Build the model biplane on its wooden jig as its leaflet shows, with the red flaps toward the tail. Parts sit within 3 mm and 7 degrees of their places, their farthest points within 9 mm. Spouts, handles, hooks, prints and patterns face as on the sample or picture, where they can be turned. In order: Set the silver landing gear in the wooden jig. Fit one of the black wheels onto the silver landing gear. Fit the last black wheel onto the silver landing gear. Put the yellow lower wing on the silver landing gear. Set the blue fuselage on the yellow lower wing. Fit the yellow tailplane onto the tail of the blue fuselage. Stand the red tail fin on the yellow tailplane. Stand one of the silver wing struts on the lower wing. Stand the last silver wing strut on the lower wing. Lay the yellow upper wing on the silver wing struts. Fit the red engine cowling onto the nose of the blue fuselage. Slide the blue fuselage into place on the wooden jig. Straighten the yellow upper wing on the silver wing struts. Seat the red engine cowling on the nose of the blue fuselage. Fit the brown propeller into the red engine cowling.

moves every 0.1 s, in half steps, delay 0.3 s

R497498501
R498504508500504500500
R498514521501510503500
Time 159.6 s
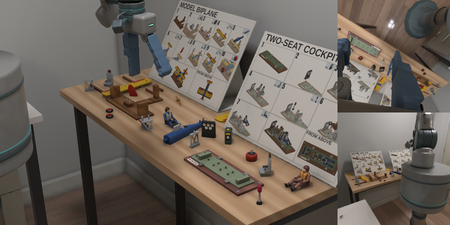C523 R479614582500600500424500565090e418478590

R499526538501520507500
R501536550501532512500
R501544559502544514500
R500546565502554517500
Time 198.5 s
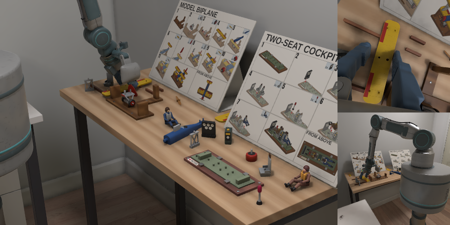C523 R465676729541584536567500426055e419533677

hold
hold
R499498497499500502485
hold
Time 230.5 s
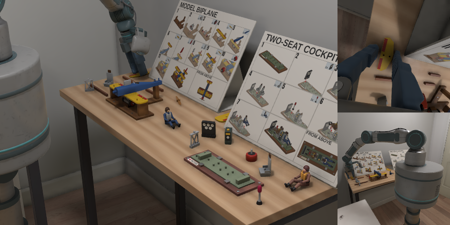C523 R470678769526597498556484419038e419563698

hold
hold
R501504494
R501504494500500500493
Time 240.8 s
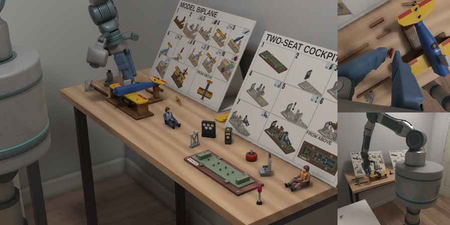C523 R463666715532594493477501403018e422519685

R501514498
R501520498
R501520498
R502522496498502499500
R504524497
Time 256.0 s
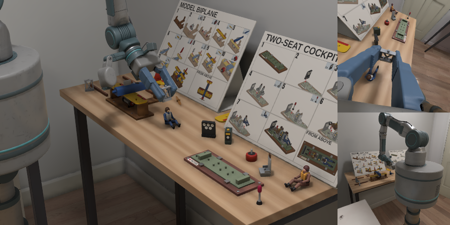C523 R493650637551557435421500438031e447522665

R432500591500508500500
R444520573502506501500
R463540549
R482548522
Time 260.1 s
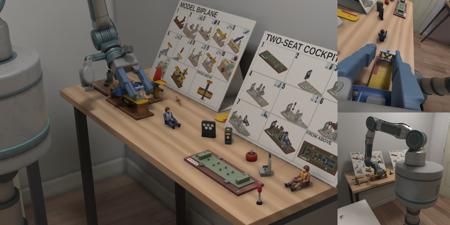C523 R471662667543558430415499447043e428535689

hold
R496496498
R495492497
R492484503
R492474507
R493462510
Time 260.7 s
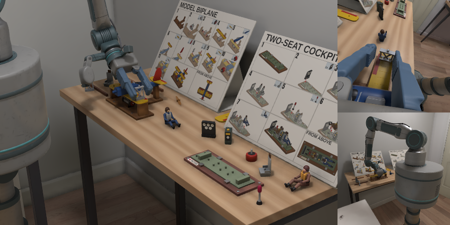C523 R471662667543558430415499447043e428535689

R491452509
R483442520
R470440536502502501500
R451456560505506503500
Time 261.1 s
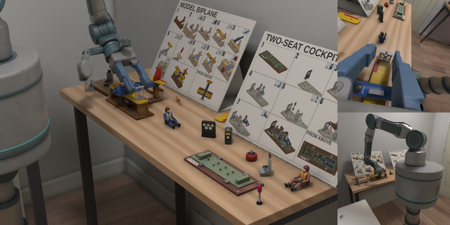C523 R469656669543558431415499447043e426531688

R434476579512510504500
R426490590515512506500
R425496592517512507500
R426500590518514509500
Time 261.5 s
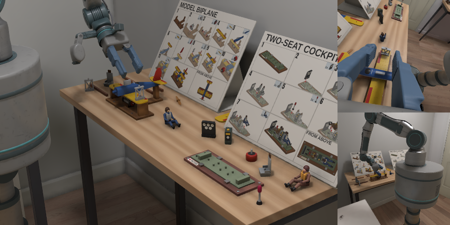C523 R461646679540560431414499449043e419522688

R424504589520514510500
R424506589520514508500
R426508590520514508500
R426512590520514508500
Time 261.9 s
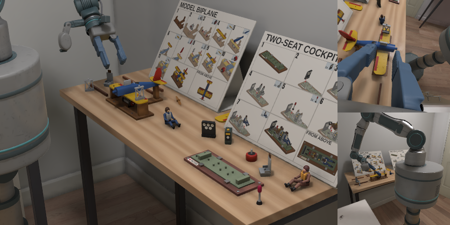C523 R445646699531570436410500457043e408520692

R426514590518514509500
R431522586514512507500
R437532578512508506500
R454548553510504503500
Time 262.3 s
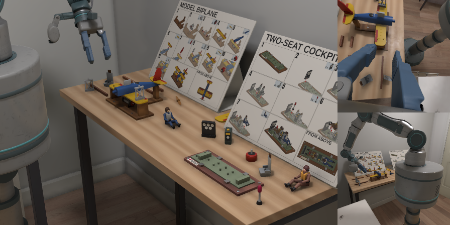C523 R429648718521580444406501466043e401523696

R475558526
R493558505502502501500
R501544498
R502522496
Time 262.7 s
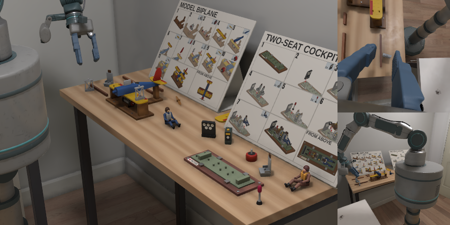C523 R417656733516584449404500470043e395531701

R500506496
hold
hold
hold
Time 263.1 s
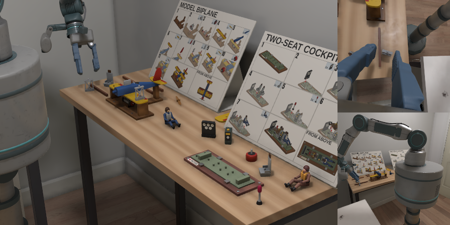C523 R417664734515585449404499471043e395540703

hold
hold
R502496496
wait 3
R499508493
R500520491
R502530488
R502532488
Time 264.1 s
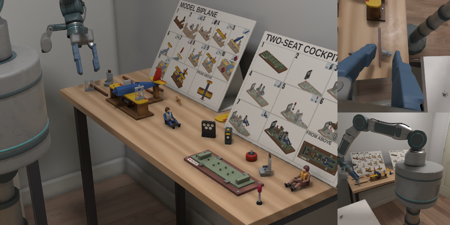C523 R417663733515585449404499471043e395539703

R500532487
R501528489
R503522490
R503516490
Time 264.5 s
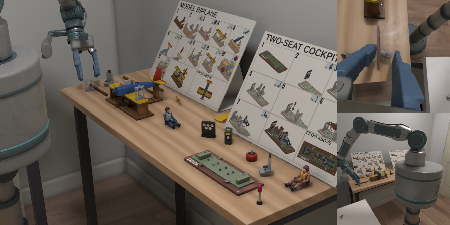C523 R418670732515585449404499471043e396543704

R501510494
R500506496
R502502496
R504498497
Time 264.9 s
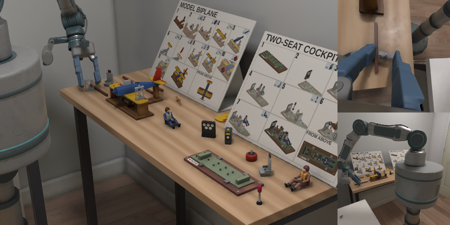C523 R418675730515585449404499471043e396547705

hold
R501498498
R499498497502500501484
hold
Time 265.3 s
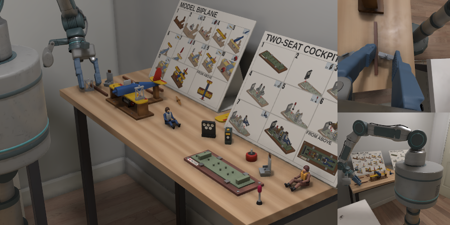C523 R418676730515585449404499471043e396548705

hold
hold
hold
R501498498500500500495
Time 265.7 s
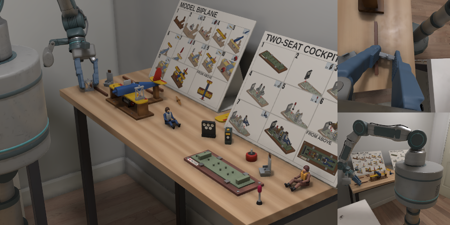C523 R418676730515585449404499471032e397547705

hold
hold
R499494497
R499488497
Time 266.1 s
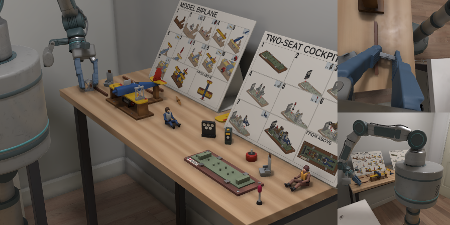C523 R418676730514585449404499471030e397547705

R499480497
R502472496
R505466494500504500500
R509462491500508500500
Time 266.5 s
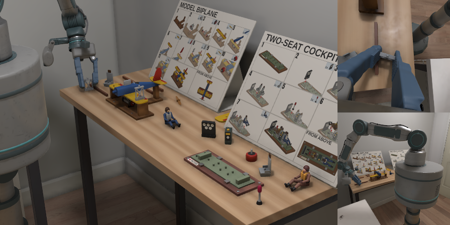C523 R418675730515585449404499471030e397547704

R514468487500518500500
R518476482500532500500
R523482478500546500500
R523482478500554500500
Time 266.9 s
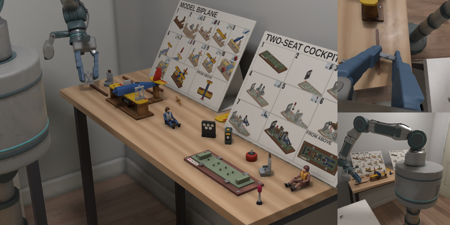C523 R420668729513585449403499475030e397541703

R523484478500558500500
R520486479502562501500
R519486481502564501500
R518486482502564501500
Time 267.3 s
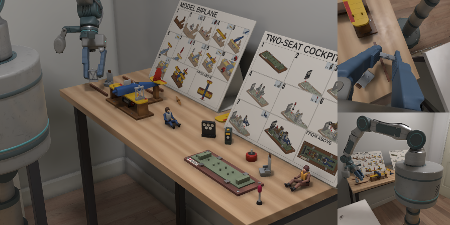C523 R424665725494585448400499510030e406539700

R518488487502562501500
R516490486502562501500
R516490486502562501500
R518488487502564501500
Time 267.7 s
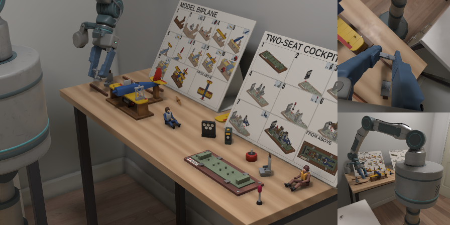C523 R428663722471585457416499554030e418536695

R520488488502564501500
R520490488502562501500
R519490490502562501500
R519488490500564500500
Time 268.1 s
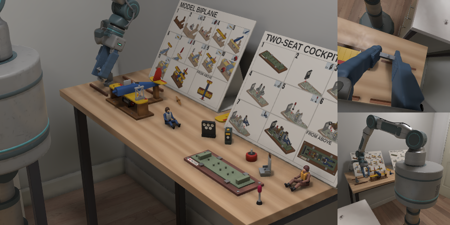C523 R432661720454586476449497586030e428532687

R522488489500564500500
R522490489502562501500
R524490488502562501500
R527490487500562500500
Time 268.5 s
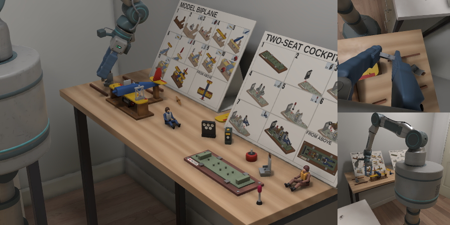C523 R436659718448585497488497599030e436526679

R527488487500564500500
R528488485500562500500
R532488483500558500500
R532490483500554500500
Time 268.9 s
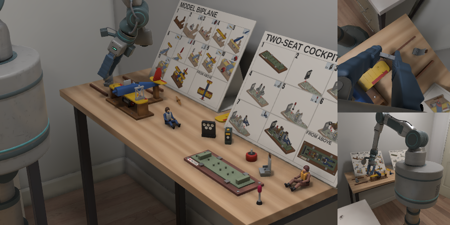C523 R442658716451585521535496594030e441520670

R530492482501546498500
R526498484501534498500
R520508488500518500500
R511518492500506500500
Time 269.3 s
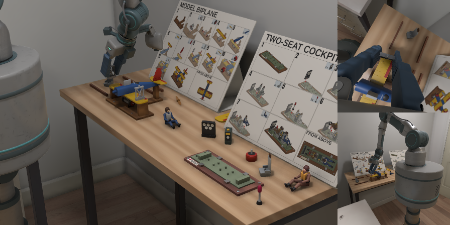C523 R450656712467584542575496567030e444514663

R504514497500502500500
hold
R496498498
hold
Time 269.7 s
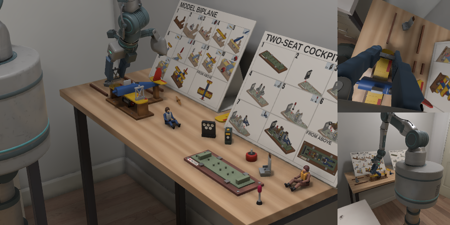C523 R454658710472584546582496557030e446515660

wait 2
R496498500
hold
R496498500
hold
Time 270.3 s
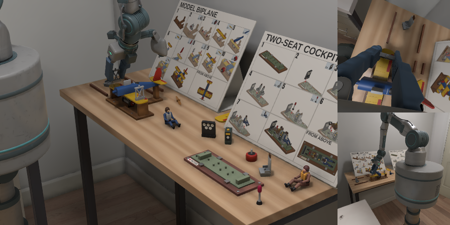C523 R454658710472584546582496557030e446515660

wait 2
R498502499
R498506499
R498506499
R498504499
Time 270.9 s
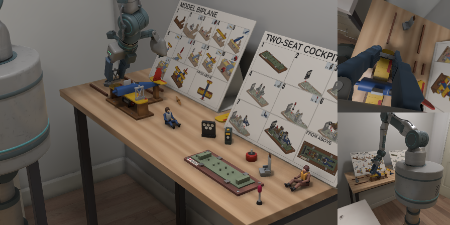C523 R453658710472584546582496557030e446515660

R498504499
R498504499
R498506499
R498510499
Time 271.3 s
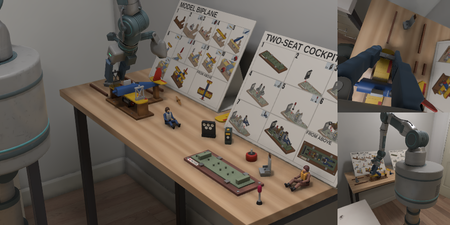C523 R453660710472584546582496557030e447517661

R498512499
R497512501501500498500
R495514502
R495514502
